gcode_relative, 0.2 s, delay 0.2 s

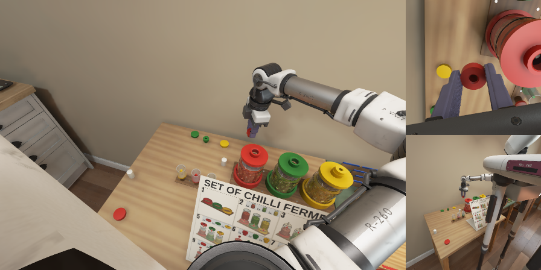R 737 124 197, 1 0 -100, -81 -58 -1, 30. Base. Camera 239 41 670, 59 35 -73, 51 -86 0

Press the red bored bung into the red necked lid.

G91 G1 X-23.0 Y-14.6 Z2.7 A0.3 B0.2 C-2.1 S0.4
